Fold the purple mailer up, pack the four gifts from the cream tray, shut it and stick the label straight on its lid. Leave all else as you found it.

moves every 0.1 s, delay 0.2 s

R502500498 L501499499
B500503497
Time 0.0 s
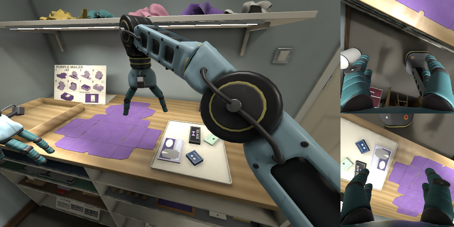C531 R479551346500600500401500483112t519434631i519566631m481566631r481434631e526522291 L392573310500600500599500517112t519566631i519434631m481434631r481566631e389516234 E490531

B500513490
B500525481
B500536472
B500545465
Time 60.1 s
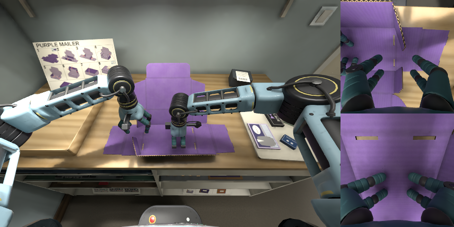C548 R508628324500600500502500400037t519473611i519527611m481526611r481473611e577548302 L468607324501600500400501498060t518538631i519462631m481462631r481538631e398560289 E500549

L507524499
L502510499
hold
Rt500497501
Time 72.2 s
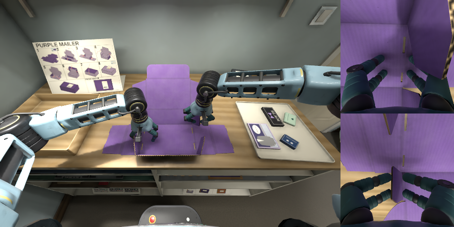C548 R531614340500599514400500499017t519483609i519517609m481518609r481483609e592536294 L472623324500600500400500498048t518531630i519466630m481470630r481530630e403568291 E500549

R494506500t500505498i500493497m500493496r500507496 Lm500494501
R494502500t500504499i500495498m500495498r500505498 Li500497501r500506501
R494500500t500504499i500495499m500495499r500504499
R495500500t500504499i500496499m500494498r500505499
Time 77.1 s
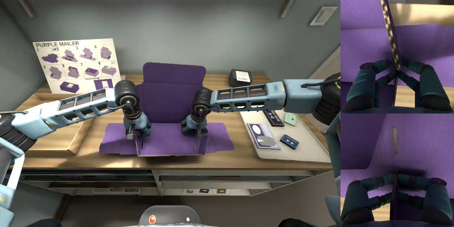C548 R528628334499599511400499499000t519492606i519506606m481505601r481492602e591542297 L468615322500600500400500498000t518506625i519496624m481493627r481506626e399565289 E500549

L501511504
L501512503
L501512502
L501512501
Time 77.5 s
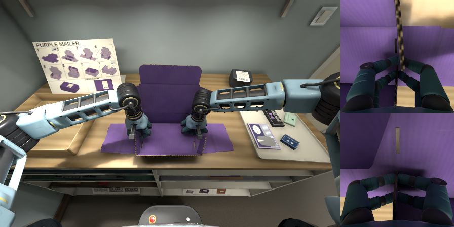C548 R528628334500599511400500499000t519492606i519506606m481505601r481493602e590542297 L468619324500600500400500498000t518506625i519496624m481493626r481506626e400566289 E500549

L501512501
L501515500m500527481
L501517500
hold
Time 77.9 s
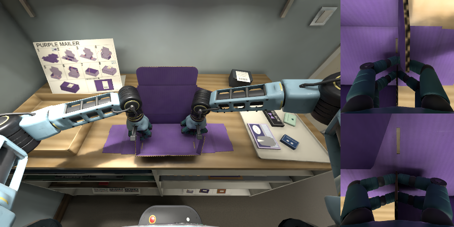C548 R527628334500599511400500498000t519492606i519506606m481506602r481493602e590542297 L468622325500600501400500498000t518506625i519496624m481494626r481506626e400567290 E500549

Lm500525484
Lr500473483
Rm500493497r500508498
hold
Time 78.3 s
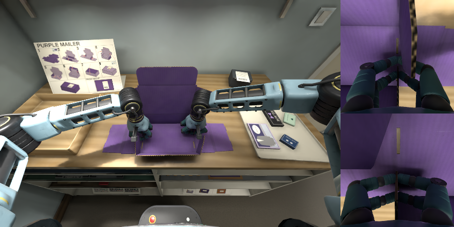C548 R527628335500599511400500499000t519492606i519506606m481506602r481493602e590543298 L469623325501600503400501498000t518506625i519496624m481496624r481508625e400567290 E500549

Lm500524485
L499511500t500492497i500512494m500516492r500480491
L499509500t500504503i500497503m500500502r500497501
L499506499t500512505i500486507m500487506r500510506
L499501499t500512504i500486506m500485506r500512505
Rm500493499 L499496498t500511504m500486505r500513505
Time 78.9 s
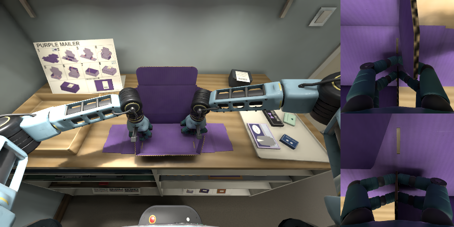C548 R527628334500599511400500498000t519492606i519506606m481506601r481493602e590542298 L468623325500600503400500498000t518507627i519495625m481494625r481508626e400567290 E500549

L498494498t501508503i500492502m500494502r500511503
L499490498t501505502i500496501r500507502
L500485499t500501500i500498501r500501500
L501483499t500498499r500497499
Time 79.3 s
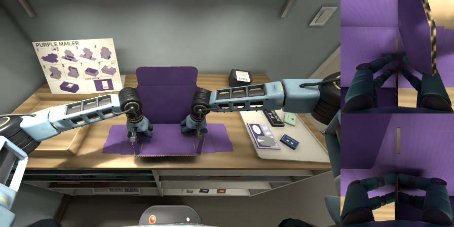C548 R527628334500599511400500498000t519492606i519506606m481506601r481493602e590542297 L468623324500600501400500498021t518519631i519482631m481480631r481521632e400567289 E500549

L500483500m500501500
L500488500i500501500
Lr500498500
hold
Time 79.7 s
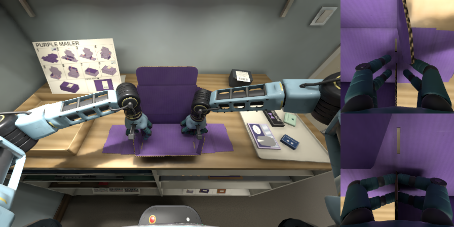C548 R527628334500599511400500498000t519492606i519506606m481506601r481493602e590542297 L468617324500600500400500498023t519520631i519480631m481481631r481520631e399565289 E500549

hold
hold
L501498498t500495500i500506500m500506500r500494500
L500497497
L500496495t500495500i500506500m500506500r500494500
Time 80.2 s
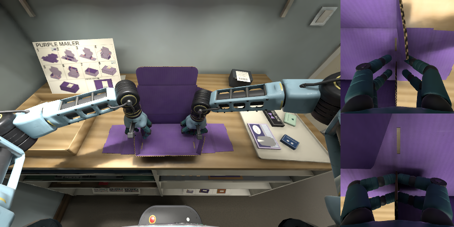C548 R527628334500599511400500498000t519492606i519506606m481506601r481493602e590542297 L468616324500600500400500498022t519519631i519481631m481481631r481519631e400565289 E500549

L500496495t500495500i500506500m500506500r500494500
L500496495t500495500i500506500m500506500r500494500
L500496496t500495500i500506500m500506500r500494500
Lt500495500i500506500m500501500r500494500
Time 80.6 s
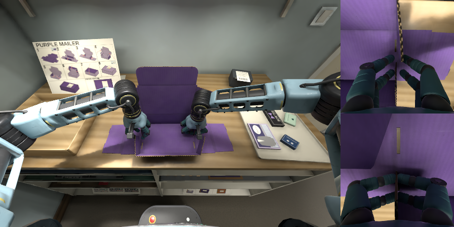C548 R528628334500599511400500498000t519492606i519506606m481506601r481493602e590542297 L468615322500600500400500498008t519513631i519489631m481488631r481511631e399564289 E500549

L500499499t500495500m500500499
L500503502t500495497i500509496m500511495r500492496
L501506504t500485491i500525484m500528484r500477485
L501509506t500476484i500537471m500539472r500465473
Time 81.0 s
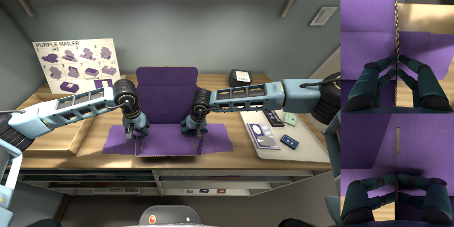C548 R527628334500599511400500498000t519492606i519506606m481506601r481493602e590542297 L467614322500600500400500498000t519509632i519493632m481489632r481507632e399564289 E500549

L501511507t500473482i500538467m500541467r500462468
L500514508t500474483i500538468m500540469r500463469
Rm500493498 L500518508m500539468
Rr500509497 L500521509
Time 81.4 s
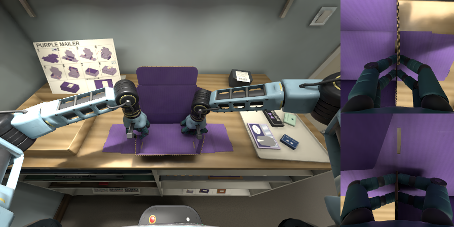C548 R527628334500599511400500499000t519492606i519506606m481506602r481493602e590542297 L468615324500600501400500498000t519507630i519495631m481493630r481505630e399565290 E500549

L500525509m500539469
Rm500492497 L500527508
L500527505
L500528503
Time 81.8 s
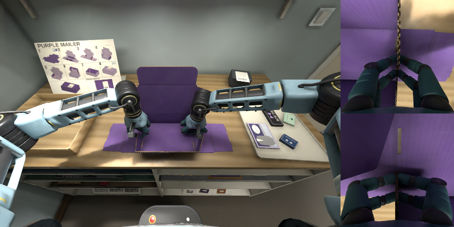C548 R527628335500599511400500499000t519492606i519506606m481506602r481493602e590543298 L468618326501600502400501498000t519507630i519495630m481494630r481505630e400566291 E500549

L500529501
L500521501
hold
hold
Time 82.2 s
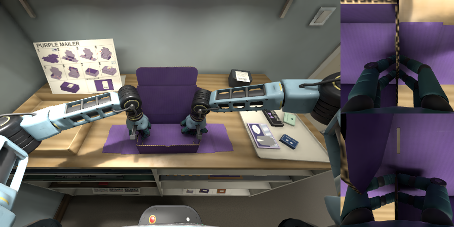C548 R527628334500599511400500498000t519492606i519506606m481506602r481493602e590542298 L468623326500600501400500498000t519507629i519495630m481494629r481506630e400568290 E500549

hold
hold
hold
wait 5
Lt500477485i500534471m500536471r500464471
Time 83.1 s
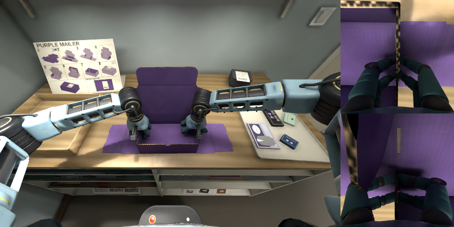C548 R527628334500599511400500498000t519492606i519506606m481506602r481493602e590542298 L468624327501600501400501498000t519504628i519498628m481497629r481504629e400568290 E500549

hold
hold
hold
hold
hold
hold
hold
hold
hold
hold
hold
hold
hold
hold
hold
hold
hold
hold
hold
hold
Rt500505497m500492496
hold
hold
hold
hold
hold
hold
hold
hold
Rt500505496i500492494r500508498
hold
hold
hold
hold
hold
hold
hold
hold
hold
hold
hold
hold
hold
hold
hold
hold
hold
hold
hold
hold
hold
hold
hold
hold
hold
hold
hold
hold
Ri500493494m500491495
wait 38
Ri500493495m500491494
hold
hold
hold
hold
hold
hold
hold
hold
hold
hold
hold
hold
hold
hold
hold
hold
hold
hold
hold
hold
hold
hold
hold
hold
hold
hold
hold
hold
hold
hold
hold
Rm500490493
hold
hold
hold
hold
hold
hold
hold
hold
hold
hold
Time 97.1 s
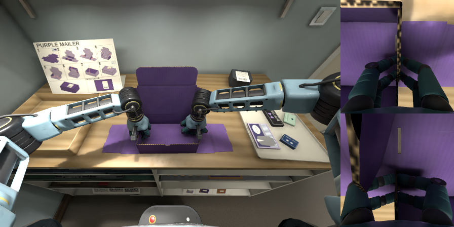C548 R527628334500599510400500498000t519492606i519506606m481506602r481493602e590542297 L468624327501600501400501498000t519504628i519499628m481498628r481503628e400568290 E500549

hold
hold
hold
hold
hold
hold
hold
hold
hold
hold
hold
hold
hold
hold
hold
hold
hold
hold
hold
hold
hold
hold
hold
hold
Rm500490492r500507499
hold
hold
hold
hold
hold
hold
hold
hold
hold
hold
hold
hold
hold
hold
hold
hold
hold
hold
hold
hold
hold
hold
hold
hold
hold
hold
hold
hold
hold
hold
hold
hold
Rt500505497i500494496m500490491
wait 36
R501504500t500503498i500496498m500493494r500505500
R501502500t500501500i500499500m500498499r500501500
R501501500t500498500i500501500m500501500r500499500
R501499500t500496500i500503500m500503500r500497500
R501498500t500493500i500509500m500506501r500493501
R500494500499500500500t500484503i500520503m500518507r500482508
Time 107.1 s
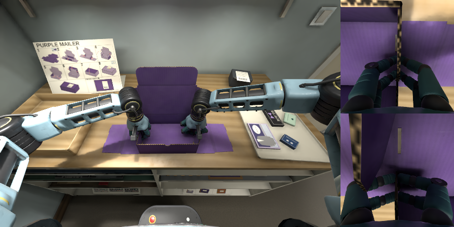C548 R528628334500600510400500498002t519490607i519508607m481508602r481492602e590542297 L468623326501600501400501498000t519505628i519498628m481497629r481503629e400568290 E500549

R500479498497500500500m500520508r500484507e501488497
R500462495495500500500i500511503m500513506
R503446492494500500500t500497501m500505502r500495502
R511440489493500502500t500499501m500501501
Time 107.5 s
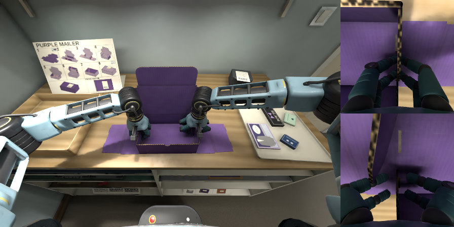C548 R528623333500600508400500498032t519476610i519524610m481524609r481477609e590541297 L468623326500600501400501498000t519506628i519498629m481497629r481504629e400568289 E500549

R530450488494500505500r500499501
R549465487496500509500
R557478488498500510500
R556487489498500511500t500504499i500496499m500495499r500505499
